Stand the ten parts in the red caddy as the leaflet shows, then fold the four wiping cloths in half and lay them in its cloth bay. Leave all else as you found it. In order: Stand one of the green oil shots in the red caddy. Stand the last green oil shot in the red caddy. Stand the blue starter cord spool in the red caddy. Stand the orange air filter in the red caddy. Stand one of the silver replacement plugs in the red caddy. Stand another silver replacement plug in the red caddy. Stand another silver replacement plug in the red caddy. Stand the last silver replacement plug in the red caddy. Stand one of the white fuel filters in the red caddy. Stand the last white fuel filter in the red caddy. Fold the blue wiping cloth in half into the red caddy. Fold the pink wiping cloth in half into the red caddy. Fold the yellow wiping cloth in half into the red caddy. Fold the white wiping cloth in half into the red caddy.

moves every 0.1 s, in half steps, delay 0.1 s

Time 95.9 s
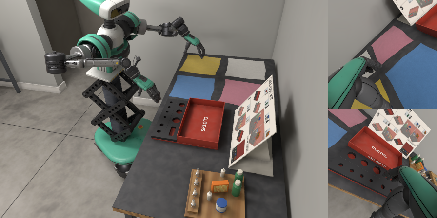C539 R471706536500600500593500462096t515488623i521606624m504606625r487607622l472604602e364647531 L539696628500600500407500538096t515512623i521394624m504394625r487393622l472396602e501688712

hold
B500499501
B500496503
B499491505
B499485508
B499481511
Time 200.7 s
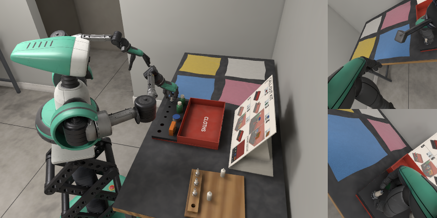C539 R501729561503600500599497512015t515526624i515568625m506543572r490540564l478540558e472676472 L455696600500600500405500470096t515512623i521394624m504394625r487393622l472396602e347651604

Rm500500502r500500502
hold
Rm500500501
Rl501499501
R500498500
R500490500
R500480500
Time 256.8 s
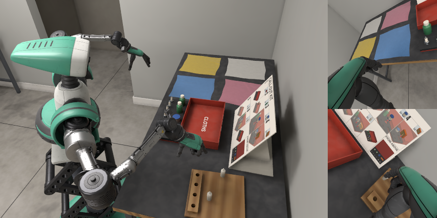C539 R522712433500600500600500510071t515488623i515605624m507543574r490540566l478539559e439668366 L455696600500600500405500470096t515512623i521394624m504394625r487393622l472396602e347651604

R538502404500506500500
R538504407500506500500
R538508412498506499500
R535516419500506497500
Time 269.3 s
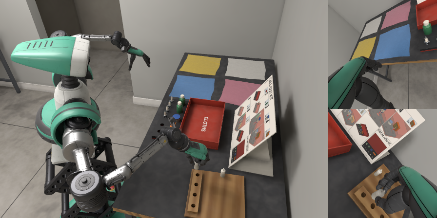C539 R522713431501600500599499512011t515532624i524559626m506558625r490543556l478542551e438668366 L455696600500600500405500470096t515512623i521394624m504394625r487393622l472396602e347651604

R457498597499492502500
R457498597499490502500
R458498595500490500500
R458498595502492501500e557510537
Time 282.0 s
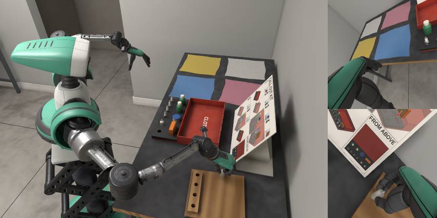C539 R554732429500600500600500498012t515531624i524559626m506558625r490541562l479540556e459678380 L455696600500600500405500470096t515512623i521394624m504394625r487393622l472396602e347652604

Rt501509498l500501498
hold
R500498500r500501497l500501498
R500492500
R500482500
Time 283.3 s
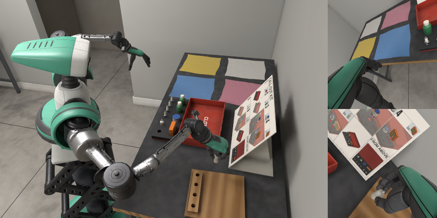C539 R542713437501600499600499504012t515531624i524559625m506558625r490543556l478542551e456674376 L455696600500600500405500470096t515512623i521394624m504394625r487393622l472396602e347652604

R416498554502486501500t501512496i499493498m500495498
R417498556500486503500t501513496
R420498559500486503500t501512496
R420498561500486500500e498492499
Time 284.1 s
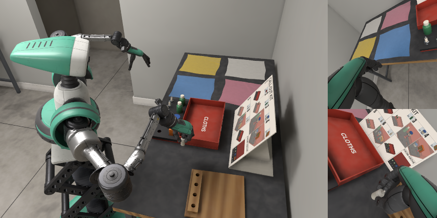C539 R507712465500600500597500526012t515532624i524559626m506558625r490543556l478542551e456673377 L455696600500600500405500470096t515512623i521394624m504394625r487393622l472396602e347651604

R439498577500486500500
R439498580499486502500
R443500582499486502500e553508557
R446500584502484501500t501508498i499495498m499496498l500500499
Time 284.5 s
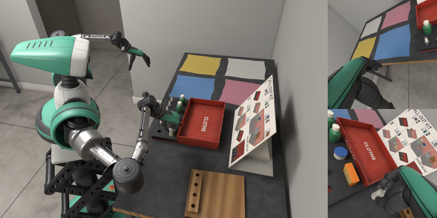C539 R494712482500600500593500536012t515532624i524559626m506558625r490543556l478542551e466676387 L455696600500600500405500470096t515512623i521394624m504394625r487393622l472396602e347651604

R446500584502484501500t501509498i499494498
R448504581500486500500t501508498i499495498
R459524566500490500500
R470546547500492500500
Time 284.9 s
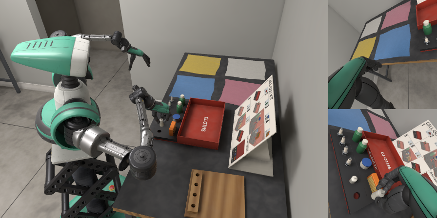C539 R485714497500600500590500543012t515531624i524559625m506558625r490543556l478542550e475679402 L455696600500600500405500470096t515512623i521394624m504394625r487393622l472396602e347651604

R483558525
R493554507e498518503
R498540499
R501524498
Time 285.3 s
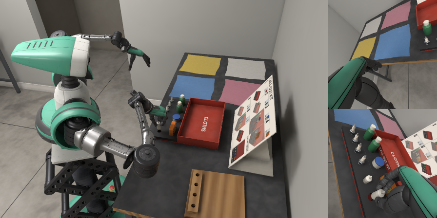C539 R483725500500600500589500545012t515531624i524559625m506558625r490543556l478542550e476683404 L455696600500600500405500470096t515512623i521394624m504394625r487393622l472396602e347651604

R500512500
hold
hold
hold
R501502498501500498500
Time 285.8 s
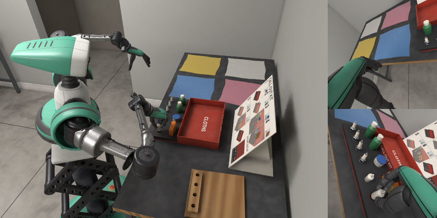C539 R483726500500600500589500545012t515531624i524559625m506558625r490543556l478542550e475684404 L455696600500600500405500470096t515512623i521394624m504394625r487393622l472396602e347651604

R501506498504500498500
R498508499504500498500
R498504499
R500502500
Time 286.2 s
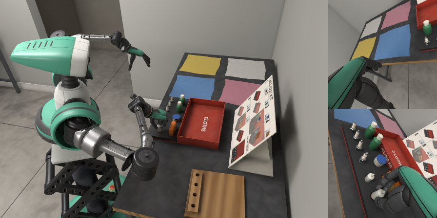C539 R483728500501600502589498545012t515531624i524559625m506558625r490543556l478542550e475685403 L455696600500600500405500470096t515512623i521394624m504394625r487393622l472396602e347651604

R501504498
R500508500
R500508500
R500508500
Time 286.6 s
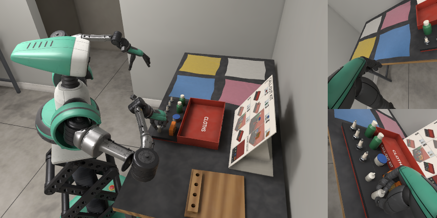C539 R483729500501600502589498545012t515531624i524559625m506558625r490543556l478542550e474686403 L455696600500600500405500470096t515512623i521394624m504394625r487393622l472396602e347651604

R500508500
R500506500
R500506500
R500508500
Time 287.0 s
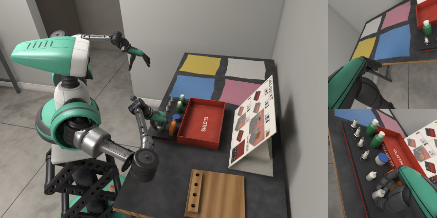C539 R483731500501600502589498545012t515531624i524559625m506558625r490543556l478542550e474686403 L455696600500600500405500470096t515512623i521394624m504394625r487393622l472396602e347651604

R500508500
R498508499
R498508499m501497499
R498508499
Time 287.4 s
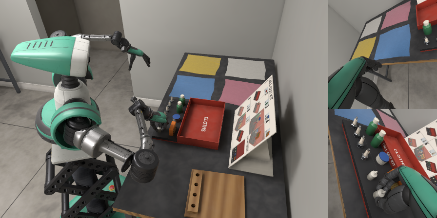C539 R483732500501600502589498545012t515531624i524559625m506558625r490543556l478542550e474687402 L455696600500600500405500470096t515512623i521394624m504394625r487393622l472396602e347651604

R500498500t502510497i499494498m500496499
hold
R500500500
hold
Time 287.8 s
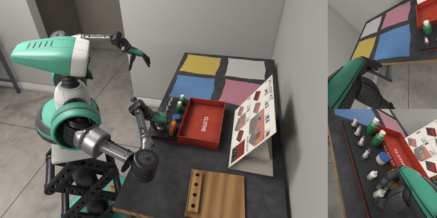C539 R483732500501600502589498545012t515531624i524559625m506557625r490543556l478542550e474687402 L455696600500600500405500470096t515512623i521394624m504394625r487393622l472396602e347651604

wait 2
Rt501508498m500497499
Rt501506499i499496499m500498499
Rt500502500i500499500m500499500
Rt500499500i500501500m500501500
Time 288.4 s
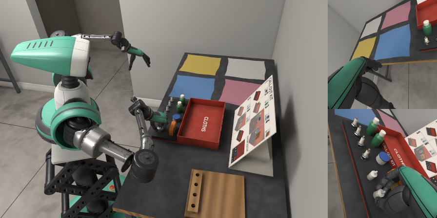C539 R483732500501600502589498545013t515530625i524559626m506558625r490543556l478542550e474687402 L455696600500600500405500470096t515512623i521394624m504394625r487393622l472396602e347651604

Ri500501500
Rt500498500i500502500m500502500
Rt500498500i500503500m500503500
Rt500495500i500507500m500508500r500499502l500499501
Rt500495500i500508500m500509500r500497503l501497503
Rt500497500r500498506l500499504
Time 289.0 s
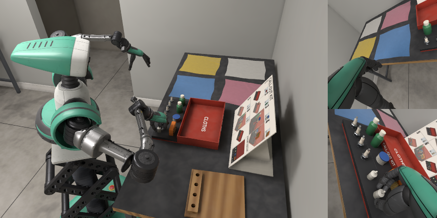C539 R483732500501600502589498545025t515525624i524566625m506565625r490541557l478540552e474687402 L455696600500600500405500470096t515512623i521394624m504394625r487393622l472396602e347651604

Rr500499504l501498504
Ri499501500r500500503l501500505
Rr500500502
Rr500500502l500500503
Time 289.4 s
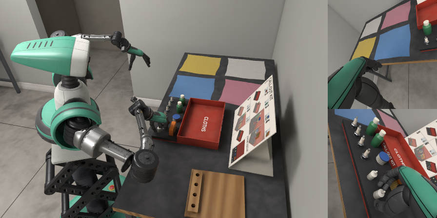C539 R483732500501600502589498545030t515524624i524569626m506569625r490540562l479539557e474687402 L455696600500600500405500470096t515512623i521394624m504394625r487393622l472396602e347651604

Rr500500502l500500502
Rr500500502
Rr500500502
Rr500500502
R500498500 Lt500498501i500502501m500503500r500503500l500502501
R500492500 L501500498t500492501i500508501m500508500r500508500l500506503
R500484500 L505502496t500489501i500511501m500512500r500512500l500508504
